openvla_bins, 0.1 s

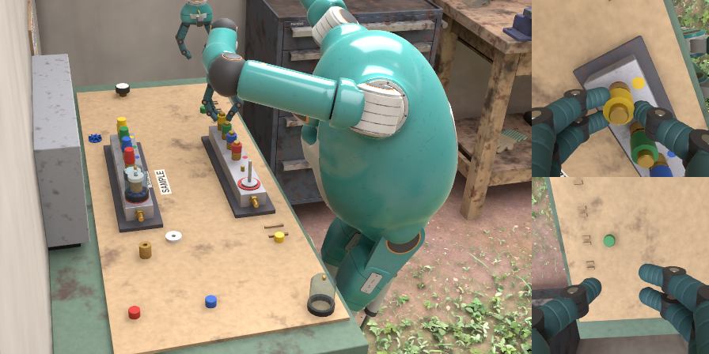R -201 -362 2065, -5 85 52, -96 10 -25, 32, tips 0 -25 145, 12 24 146, -12 24 147. L -118 -170 1945, -5 86 52, 97 16 -18, 18, tips 0 18 145, 12 -17 146, -12 -16 147. Base. Camera 973, 5 -85 -52

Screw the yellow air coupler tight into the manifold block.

128 128 128 128 128 128 65 128 128 128 128 128 128 128 128 128 128 128 128 126 166 152 6 128 128 128 128 128 128 128 128 128 128 128 128
